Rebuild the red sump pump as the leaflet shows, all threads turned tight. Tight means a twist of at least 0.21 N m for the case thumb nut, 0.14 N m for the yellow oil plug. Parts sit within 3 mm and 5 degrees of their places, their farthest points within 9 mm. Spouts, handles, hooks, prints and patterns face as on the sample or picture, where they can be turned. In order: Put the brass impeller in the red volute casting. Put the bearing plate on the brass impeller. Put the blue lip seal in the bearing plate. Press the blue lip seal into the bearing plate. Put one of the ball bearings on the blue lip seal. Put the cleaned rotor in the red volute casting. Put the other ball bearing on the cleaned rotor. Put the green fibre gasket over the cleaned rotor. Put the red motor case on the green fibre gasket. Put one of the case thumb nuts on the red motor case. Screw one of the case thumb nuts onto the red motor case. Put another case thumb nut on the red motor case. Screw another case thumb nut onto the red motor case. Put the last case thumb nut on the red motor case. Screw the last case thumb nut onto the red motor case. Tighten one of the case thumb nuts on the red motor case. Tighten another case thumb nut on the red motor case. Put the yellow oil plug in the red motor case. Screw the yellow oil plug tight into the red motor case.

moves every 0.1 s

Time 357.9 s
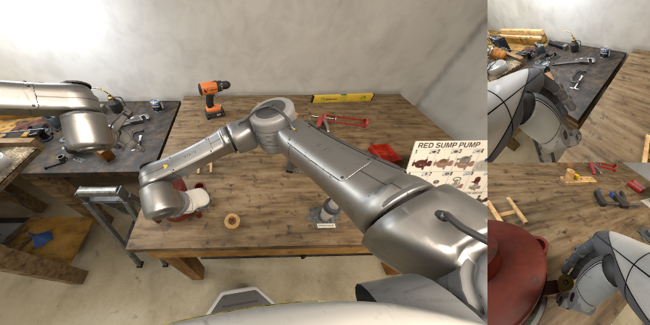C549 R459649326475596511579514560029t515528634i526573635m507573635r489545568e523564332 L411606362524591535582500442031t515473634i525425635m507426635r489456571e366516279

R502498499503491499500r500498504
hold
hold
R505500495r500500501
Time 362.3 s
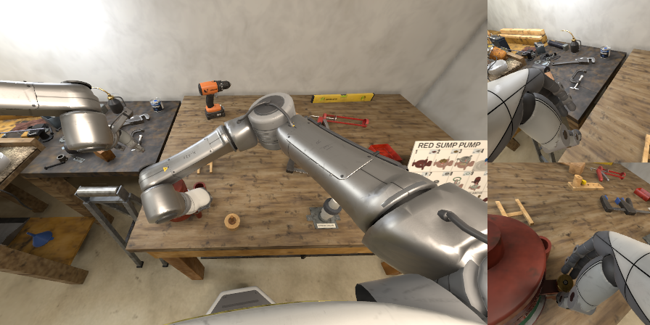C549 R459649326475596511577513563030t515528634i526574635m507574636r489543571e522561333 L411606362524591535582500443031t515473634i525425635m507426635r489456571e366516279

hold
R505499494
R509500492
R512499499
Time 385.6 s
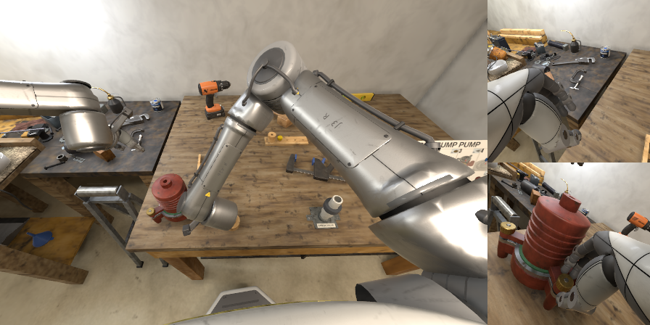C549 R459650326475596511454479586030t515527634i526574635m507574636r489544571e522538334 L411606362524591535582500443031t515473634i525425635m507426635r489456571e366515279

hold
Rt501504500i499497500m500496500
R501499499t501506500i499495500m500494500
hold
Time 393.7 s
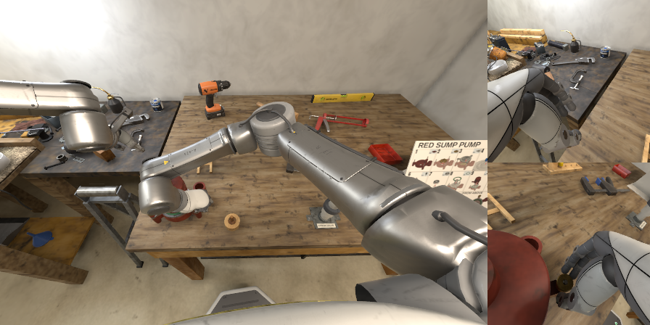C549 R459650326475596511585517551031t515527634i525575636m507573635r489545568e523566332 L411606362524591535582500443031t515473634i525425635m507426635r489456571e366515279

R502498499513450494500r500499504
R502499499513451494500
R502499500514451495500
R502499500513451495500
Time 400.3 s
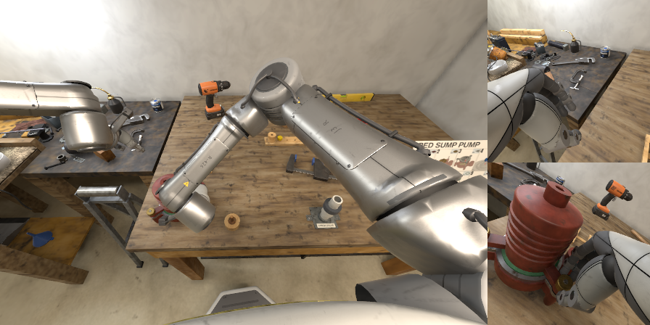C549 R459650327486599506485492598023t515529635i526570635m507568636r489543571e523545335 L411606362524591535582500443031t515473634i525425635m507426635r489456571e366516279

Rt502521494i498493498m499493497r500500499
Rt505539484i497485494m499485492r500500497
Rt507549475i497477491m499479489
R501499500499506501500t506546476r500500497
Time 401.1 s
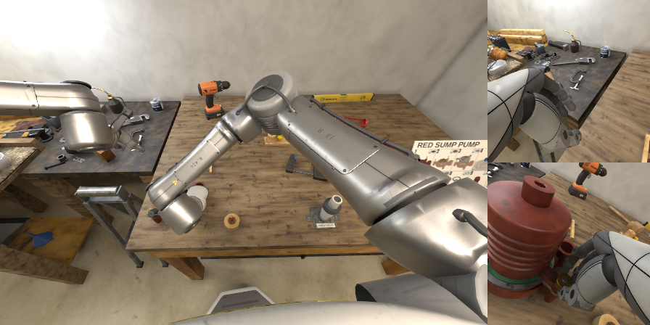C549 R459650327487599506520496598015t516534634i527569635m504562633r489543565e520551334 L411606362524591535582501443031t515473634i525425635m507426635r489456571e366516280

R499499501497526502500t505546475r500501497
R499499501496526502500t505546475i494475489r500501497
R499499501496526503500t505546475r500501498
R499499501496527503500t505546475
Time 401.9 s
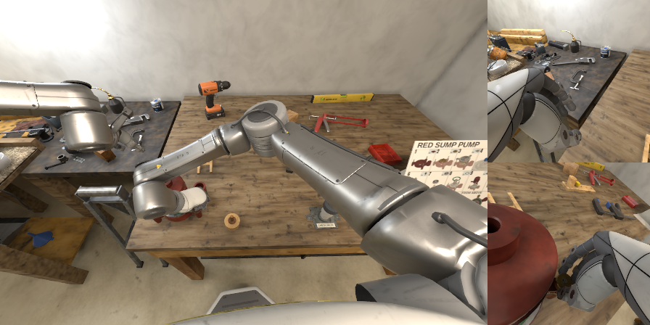C549 R459650326487599506582507557015t516534634i529567635m505563633r489546561e518565331 L411606362524591535582501443031t515473634i525425635m507426635r489456571e366516280

Rt505546475
R501499502500503501500t505546475
Rt506546475
Rt506546474
Rt502526491i495488496m501492497
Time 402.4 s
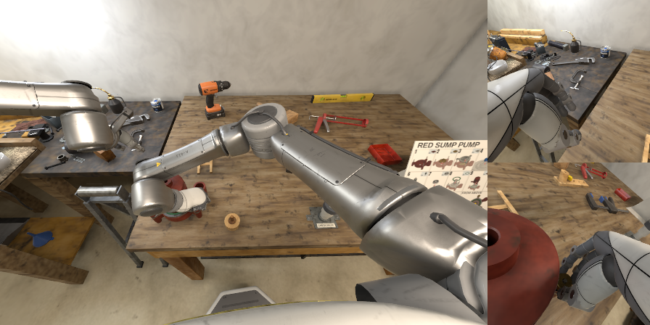C549 R459650326487599506585508553015t516534634i529567635m505563633r489546561e518566330 L411606362524591535582501443031t515473634i525425635m507426635r489456571e366516280

Rt500499500i500499500m500499500
Ri500501500m500501500
hold
Rt500501499i500501500m500502500
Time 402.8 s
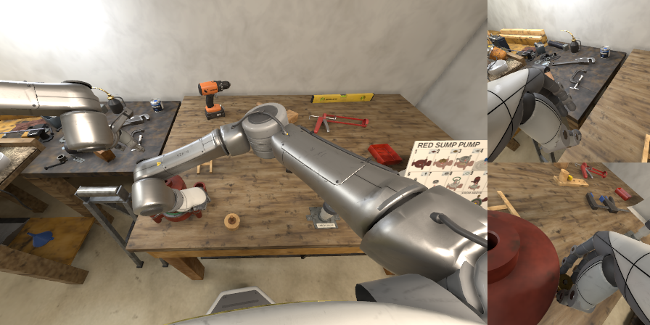C549 R459650326487599506585508552020t515530634i530569635m505564633r489546561e518566330 L411606362524591535582501443031t515473634i525425635m507426635r489456571e366516280

Rt500501499i500502500
Rt500497499i500505500m500505500
Rt499495499i499506500m501510501r500498505
Rt499495500i497505501m501512502r500499506
Rt500498501i497501501m501507502r500499506
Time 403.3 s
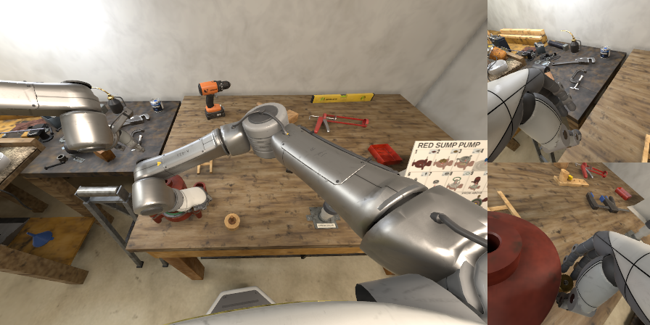C549 R459650327486599506585508552032t515526633i528575635m506574634r489545564e518566330 L411606362524591535582500443031t515473634i525425635m507426635r489456571e366516279

Rt500501501m501500501r500499506
Ri499499500
Rr500499504
hold
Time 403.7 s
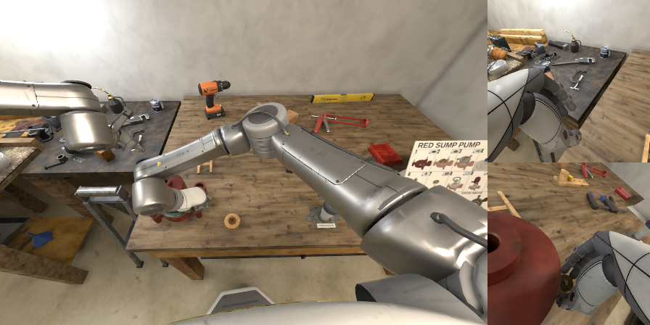C549 R459650327486599506585508552031t515527634i526574636m507574635r489544570e518566330 L411606362524591535582500443031t515473634i525425635m507426635r489456571e366516279

hold
hold
hold
hold
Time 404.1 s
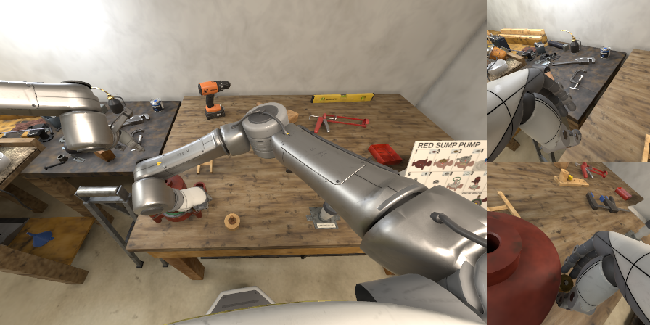C549 R459650327486599506585508552031t515527634i526574636m507574635r489544571e518566330 L411606362524591535582500443031t515473634i525425635m507426635r489456571e366516279

hold
hold
R501500499503479499500
R501500499506457498500
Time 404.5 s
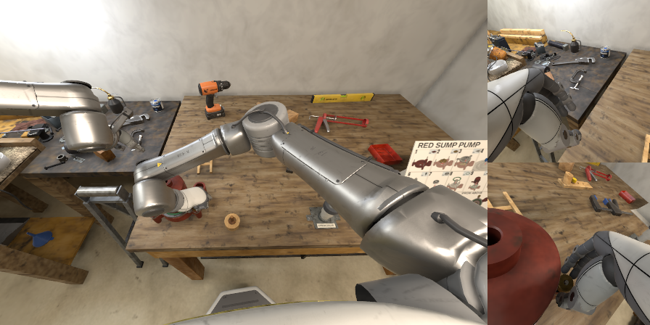C549 R459650327486599506578507563031t515527634i526574636m507574635r489544571e519564331 L411606362524591535582500443031t515473634i525425635m507426635r489456571e366516279

R501498499507449497500
R501498499508449497500
R502499499508449497500
R502499499507453497500
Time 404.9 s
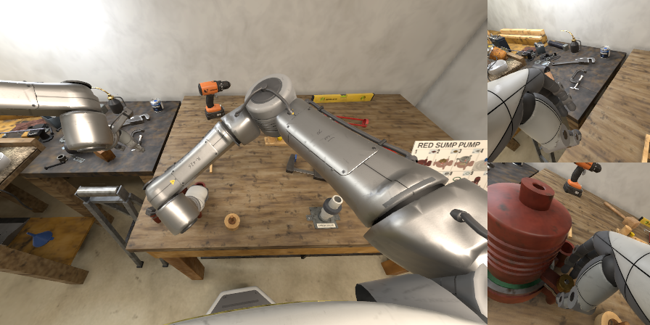C549 R459650327486599507511495599031t515527634i526574636m507574635r489544571e521550334 L411606362524591535582500442031t515473634i525425635m507426635r489456571e366516280

R502498499504471498500
R501498499501490500500
hold
hold
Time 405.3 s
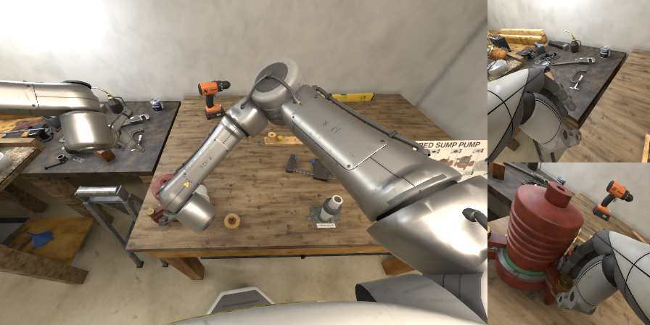C549 R459650327486599507484491598031t515527634i526574636m507574635r489544571e523545334 L411606362524591535582500443031t515473634i525425635m507426635r489456571e366516279

hold
hold
hold
hold
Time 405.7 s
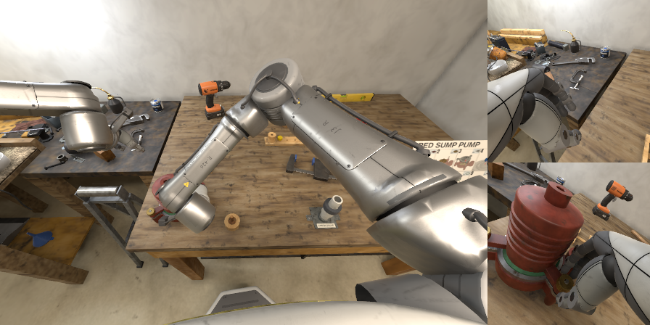C549 R459650327486599506484491598031t515527634i526574636m507574635r489544571e523545335 L411606362524591535582500443031t515473634i525425635m507426635r489456571e366516279

Rt500502500i500497500m500498500
Rt501505500i500494500m500495500
Rt501505500
Rt501505500i499494500m500495500
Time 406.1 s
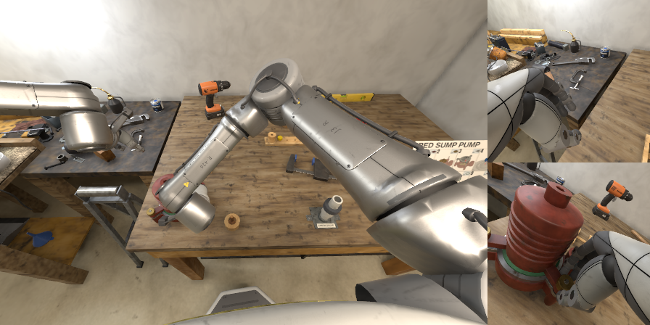C549 R459650327486599506485491598023t515530634i526570636m507570635r489544571e523545335 L411606362524591535582500442031t515473634i525425635m507426635r489456571e366516279

Rt500499500i499499500m500495500
Rt500499500m500498500
Rt502519494i499489496m500492496r500500498
Rt504536486i497481493m499485492r500500497
Rt504536485i497481493m499484492r500500497
Rt504534486r500500497
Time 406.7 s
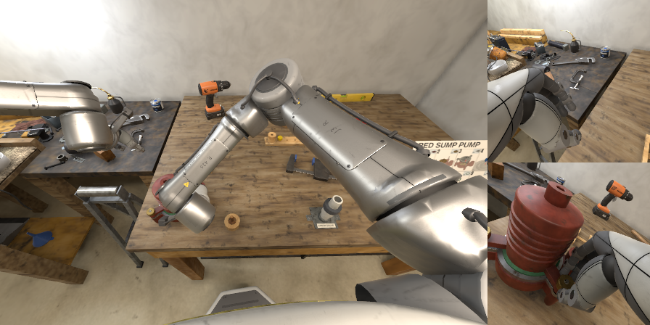C549 R459650327486599506484491598018t516533634i526568635m506567635r489544569e523546334 L411606362524591535582500443031t515473634i525425635m507426635r489456571e366516279

R502499499500502500500t504538483i497479492m499482492r500500497
R502499500498511501500t505542479i496477490m499480490r500500497
R502499500497521502500t506545476i496474489m499478489r500500497
R501499500497525502500t506545476m501481490r500501497
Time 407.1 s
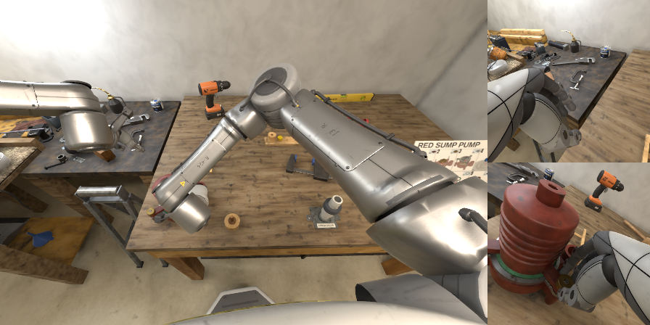C549 R459650327486599506500494600015t516534634i527568635m503563633r489544565e522548334 L411606362524591535582501443031t515473634i525425635m507426635r489456571e366516279

R501499500497526501500t506545476m503484492r500501497
R499498501497526501500t505544476i488476489m503491495r500501497
R496498502497526502500t505543477i485475488m500489494
R497498502497526503500t505543477i485473487r500501498
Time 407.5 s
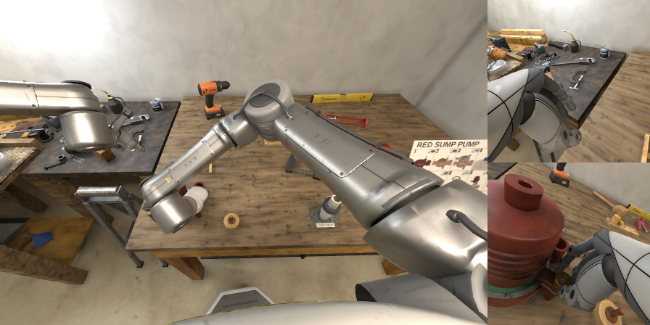C549 R459650326487599506539499592011t516536633i536565635m505561632r489545562e518555333 L411606362524591535582501443031t515473634i525425635m507426635r489456571e365516280

R498498502497526503500t506543476m500488494
R498498503497526503500t506542476i485472486r500501499
R499498503496526503500t506543476e500518497
R499498502496526503500t506543476m501489495
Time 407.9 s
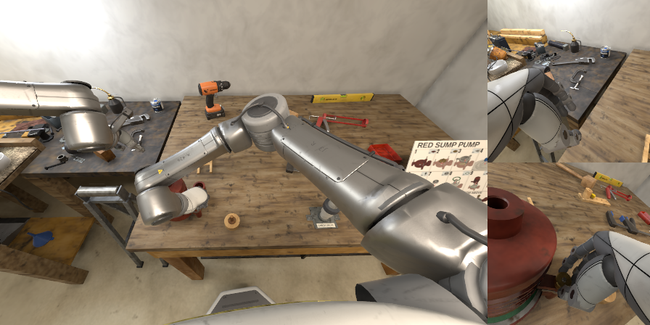C549 R459650326487599506571505570013t516535633i529569636m505560632r489546560e518562331 L411606362524591535582501443031t515473634i525425635m507426635r489456571e366516280

R500498502497524502500t506544476m501490495
R500498502498515502500t506543476i491468485
Rt506544476m500491496
Rt506543476
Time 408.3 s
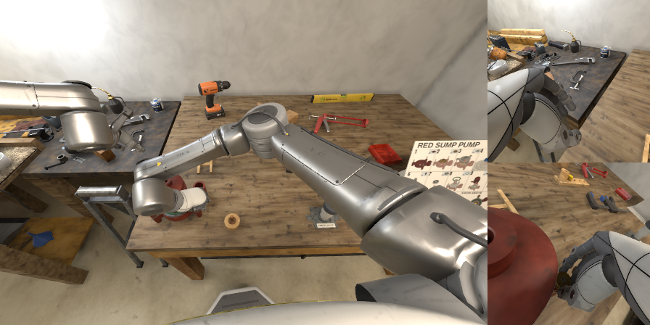C549 R459650326487599505585508553013t516535633i528569636m506559632r489546560e518566330 L411606362524591535582500443031t515473634i525425635m507426635r489456571e366516280

Rt506543476m500492497
Rt506544476
Rt506544476
Rt503526490i496481493m500496498
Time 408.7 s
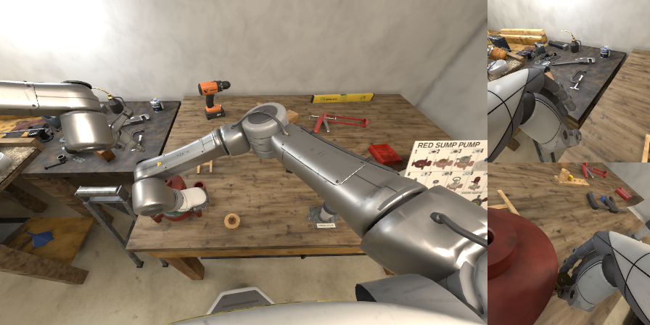C549 R459650326487599506585508553013t516535633i527570636m505559632r489546560e518566330 L411606362524591535582500443031t515473634i525425635m507426635r489456571e366516280

Rt500502500i500498500m500499500
R501498501500501501500t500499500i500501500m500501500
hold
R500499500t500500499i499501500m500501500
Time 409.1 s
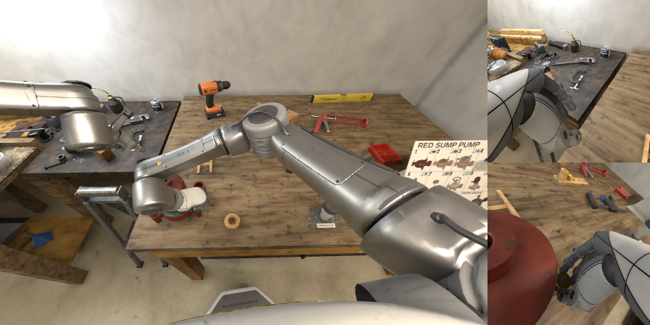C549 R459650327486599506585509552017t516532634i528572636m505560632r489546560e518566330 L411606362524591535582501443031t515473634i525425635m507426635r489456571e366516279

Rm500502500
Rt500497499i500504499m500505500
Rt499493500i499506499m501512502r500498505
Ri498505499m501515503r500497507
Rt499497501i498501500m502514503r500498508
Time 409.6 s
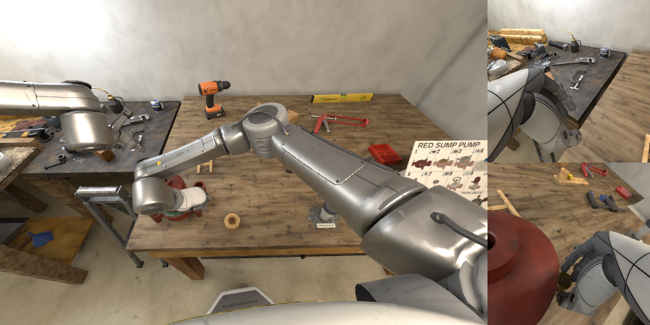C549 R459650327486599506585509552028t515528633i527577635m506569633r489545563e518566330 L411606362524591535582500443031t515473634i525425635m507426635r489456571e366516279

Ri499497500m501504501r500499506
Rm501499500r500500504
Rm500496500
Rm500498500
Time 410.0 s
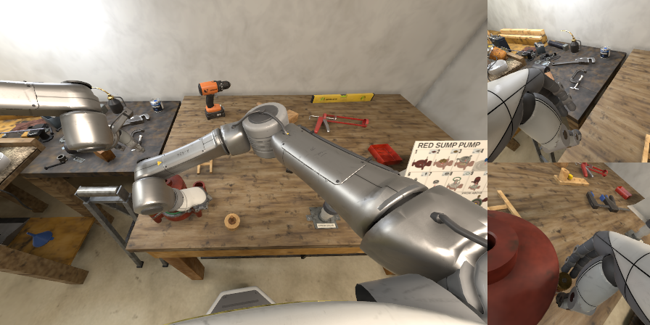C549 R459650327486599506585509552032t515527634i526575635m507575635r489543571e518566330 L411606362524591535582500442031t515473634i525425635m507426635r489456571e366516279

Rr500500501
R501499500502490499500
R500499503505469498500
R500499503507453498500
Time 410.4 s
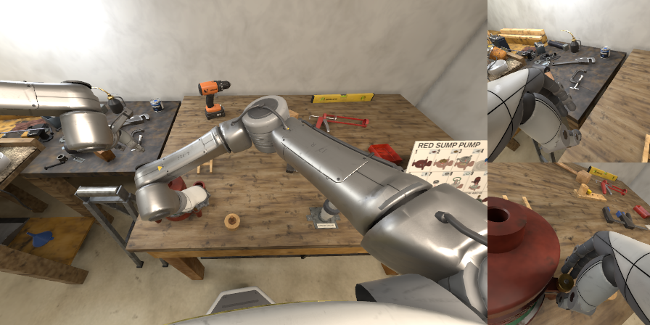C549 R458650328486599506565504576031t515527634i526574635m507574635r489543571e519562331 L411606362524591535582500442031t515473634i525425635m507426635r489456571e366516279

R501498501508448497500
R501498499508447497500e511472508
R501499498507447497500
R502499498506458498500
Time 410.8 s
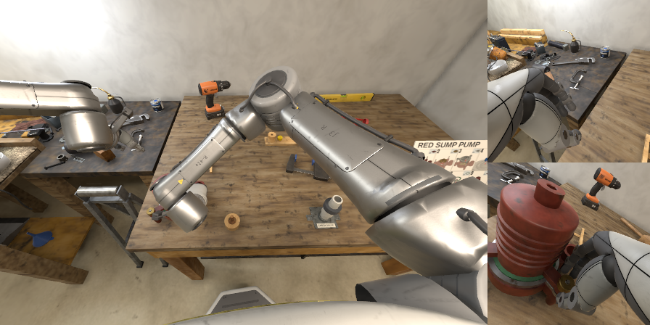C549 R458650328486599506491492599031t515527634i526574635m507574635r489543571e523549334 L411606362524591535582501442031t515473634i525425635m507426635r489456571e366516279

R502498499503479499500
R501499499
hold
hold
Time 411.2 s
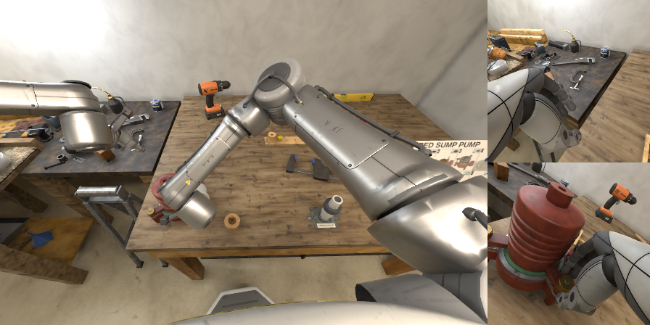C549 R458650328486599506481491598031t515527634i526574635m507574635r489543571e524546335 L411606362524591535582500443031t515473634i525425635m507426635r489456571e366516279

hold
Rt500501500i500499500m500499500
Rt501504500i500495500m500495500
Rt501505500
Ri500495500m500495500
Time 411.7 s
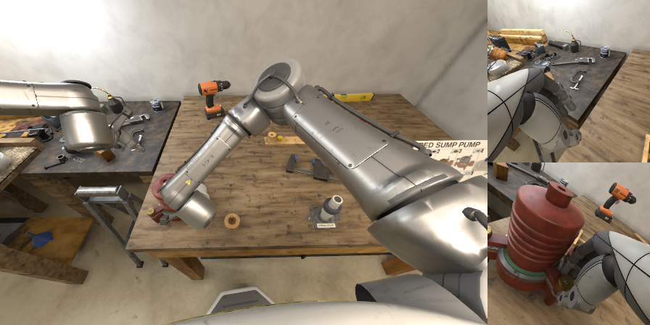C549 R458650328486599506481491598025t515530634i526571635m507571635r489543571e524546335 L411606362524591535582501442031t515473634i525425635m507426635r489456571e366516279

Rt500501500i500495500m500495500
Ri500499500m500499500
Rt502519494i498491497m499491496r500500499
Rt505540483i497482493m499482491r500500497
Rt508553469i496473487m498474485
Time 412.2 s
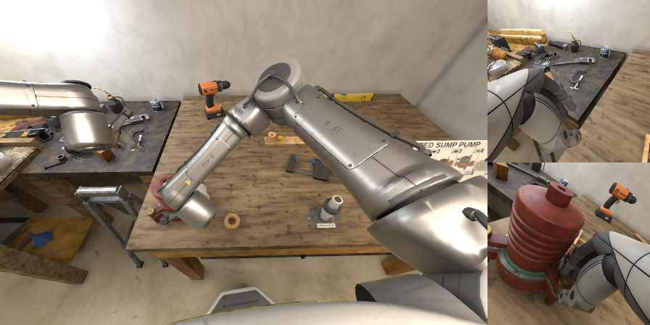C549 R458650328486599506481491598019t516533634i526568635m507568635r489543570e524546335 L411606362524591535582500443031t515473634i525425635m507426635r489456571e366516279

Rt507551470m499475486r500500497
R501498499500501500500t507551470i495472487m498473485r500500497
R501498499499510501500t507550470r500500497
R501498500498519502500t507550470m500474486r500500497
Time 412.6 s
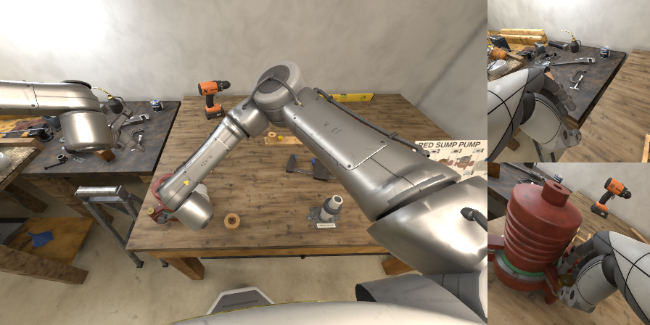C549 R459650328486599506491493599015t516535633i531566635m505566634r489543566e524547335 L411606362524591535582501443031t515473634i525425635m507426635r489456571e366516279

R500498500497523502500t507549470i491474488r500501497
R499498500497525501500t507549470m500477487r500501497
R499498501497525501500t507549470r500501497
R499498501497525502500t507549471r500501497
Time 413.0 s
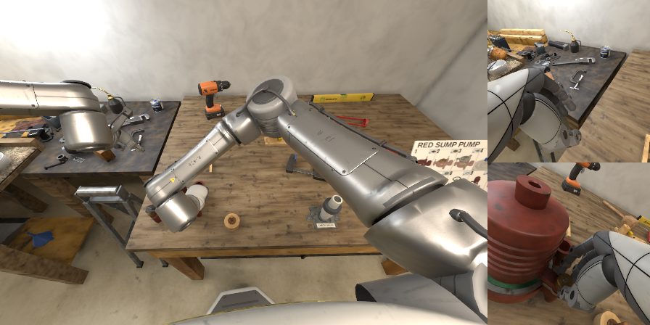C549 R459650328487599506527497596015t516534633i533565635m506565634r489545562e521553334 L411606362524591535582501443031t515473634i525425635m507426635r489456571e366516279

R498498501497525503500t507550470i489474488
R498498501497525503500t508550470i488474487r500501499
R499498502497525503500t508550470i489472487m499477488r500502499
R498498502496525503500t508550470i493470486
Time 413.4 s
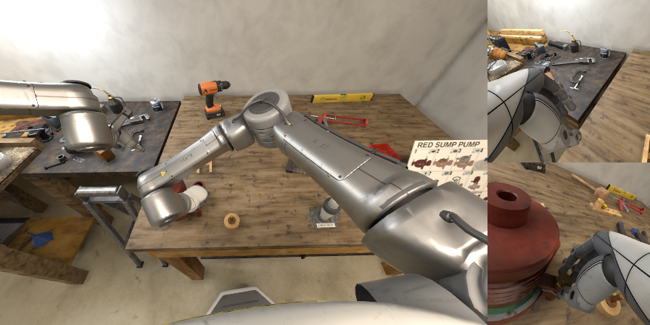C549 R458650328487599506559503580016t516533634i529567635m505564634r489546560e519559332 L411606362524591535582501443031t515473634i525425635m507426635r489456571e366516280

R499498502496525502500t508551469m498478488
R500498502497524502500t508551470m501480489
R500498501498516502500t508551469
Rt508551469
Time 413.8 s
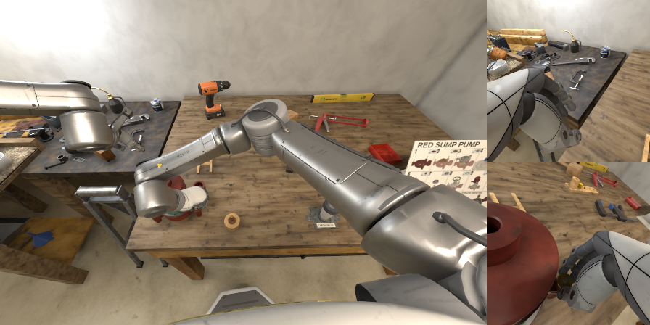C549 R458650328487599506579507561016t516534633i528567635m507565634r489547560e518564331 L411606362524591535582501443031t515473634i525425635m507426635r489456571e366516280

Rt508551469i493470485
Rt508551469
Rt506543478i494475489m498483491
Rt502518494i499489497m499493497
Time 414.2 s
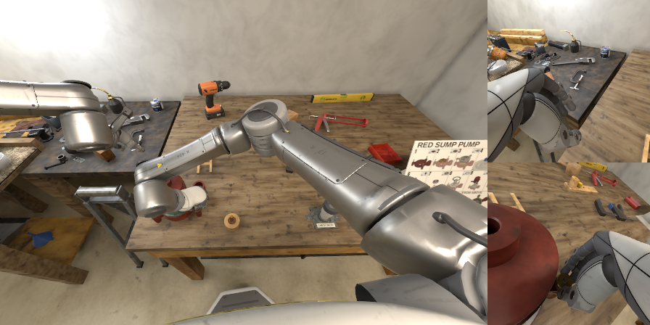C549 R458650328487599506579507561016t516533633i527569636m506563634r489547560e518564331 L411606362524591535582501443031t515473634i525425635m507426635r489456571e366516280

Rt500499500i502499500m500501500
Ri501500500
Rm501502500
Rt500500499i501500499m501501500
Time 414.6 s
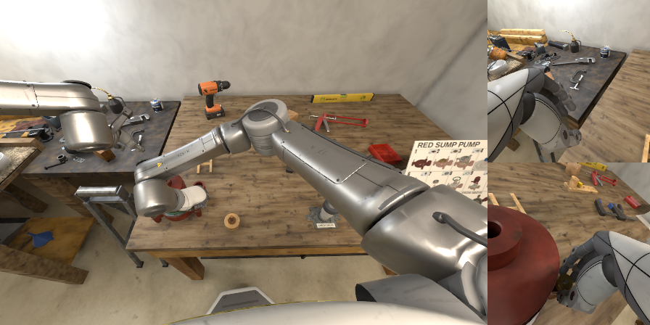C549 R458650328486599506579507561021t515530634i529569636m507568635r489547560e518564331 L411606362524591535582501443031t515473634i525425635m507426635r489456571e366516280

R500498501t500499500i500502500m501502500
Rt499495500i499506500m501505500r500499503
Rt499495500i498506500m500508500r500499505
Rt499497500i498503500m500508500r500499506
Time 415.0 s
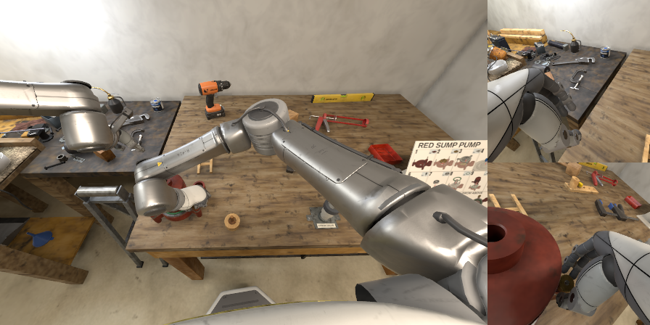C549 R458650328486599506579508561032t515526634i527575635m507574635r489546564e519564331 L411606362524591535582500442031t515473634i525425635m507426635r489456571e366516279

Ri498500500m499503500r500499506
Rt500501500m500499500r500499505
Rr500498504
Rm500498501r500498503
